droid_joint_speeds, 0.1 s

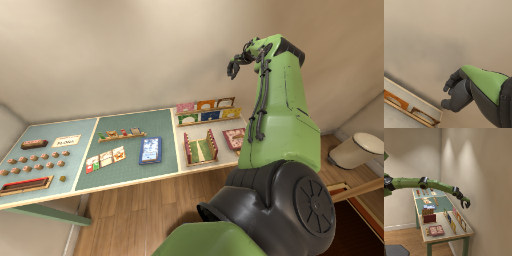R joints -62 117 33 35 145, 501 -739 250, 10 0 -100, 85 -53 8, 19, tips 15 30 124, 24 63 125, 6 63 126, -10 40 66. Torso joints 705. Base. Head -43 49. Camera 107 -54 657, 48 -45 -76, -68 -73 0

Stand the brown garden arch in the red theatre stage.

[-0.03, 0.00, -0.04, 0.02, 0.01, 0.81, 0.000, 0.000, 0.000, 0.000, 0.000, 0.000, 0.000, 0.000, 0.000, 0.000, 0.000, 0.000, -0.103, 0.000, 0.000, 0.00, 0.00, 0.00]
